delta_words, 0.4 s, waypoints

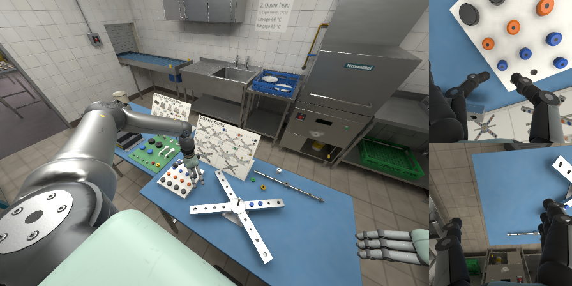R 451 450 50, 0 100 0, -86 0 50, 126, tips 0 -75 145, 23 74 147, 0 74 147, -23 74 147. L -127 707 490, 4 100 -6, -43 7 90, 34, tips 0 27 145, 23 -102 129, 0 -25 147, -23 -102 130. Base. Head 30 43. Camera 786, 0 69 73, 100 0 0

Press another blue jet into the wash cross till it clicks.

R right 0 tipaway 0t500500500i500500500m500500500r500500500 L right 1 down 28 close 4t500498500i500500501m500502500r500499500 B500500500
